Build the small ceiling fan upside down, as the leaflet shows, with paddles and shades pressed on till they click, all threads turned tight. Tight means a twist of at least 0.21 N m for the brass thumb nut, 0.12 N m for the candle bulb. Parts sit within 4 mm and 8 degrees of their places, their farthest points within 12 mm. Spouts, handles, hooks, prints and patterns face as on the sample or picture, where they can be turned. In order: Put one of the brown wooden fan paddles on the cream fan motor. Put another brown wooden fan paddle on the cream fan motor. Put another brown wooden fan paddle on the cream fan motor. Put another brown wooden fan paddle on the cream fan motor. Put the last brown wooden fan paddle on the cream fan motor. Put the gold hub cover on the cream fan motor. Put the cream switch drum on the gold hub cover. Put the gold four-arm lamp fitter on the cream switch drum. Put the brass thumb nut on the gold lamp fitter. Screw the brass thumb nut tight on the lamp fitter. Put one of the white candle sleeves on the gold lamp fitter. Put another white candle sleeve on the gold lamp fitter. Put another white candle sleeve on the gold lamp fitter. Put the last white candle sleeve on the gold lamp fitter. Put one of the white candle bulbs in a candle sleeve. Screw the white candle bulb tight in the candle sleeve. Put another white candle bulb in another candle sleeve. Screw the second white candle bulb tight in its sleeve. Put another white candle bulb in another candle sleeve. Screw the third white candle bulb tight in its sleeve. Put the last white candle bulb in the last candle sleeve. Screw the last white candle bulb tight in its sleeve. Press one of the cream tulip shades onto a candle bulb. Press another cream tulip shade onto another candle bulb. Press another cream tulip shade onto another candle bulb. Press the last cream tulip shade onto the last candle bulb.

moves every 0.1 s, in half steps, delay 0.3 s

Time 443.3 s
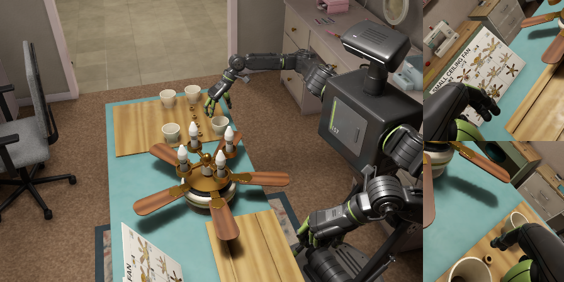C539 R499772638500600499414499449092t514492624i523597627m506601626r490540566l479539560e590728660 L559714414500600501598500482049t515485624i524422625m506421626r491460566l478461560e649695406

hold
hold
hold
R498504500
R500504500
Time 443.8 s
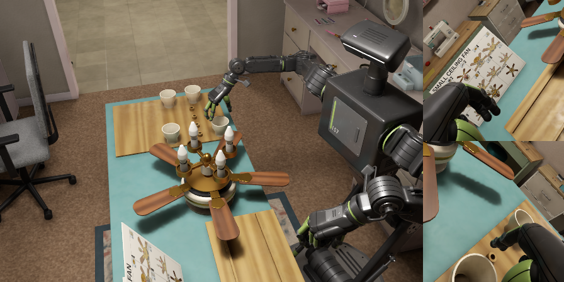C539 R499774638500600499414499449092t514492624i523597627m506601626r490540566l479539560e590729659 L560714414500600501598500482049t515485624i524422625m506421626r491460566l478461560e649695406

hold
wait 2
R496520500
R496536500
R496544502
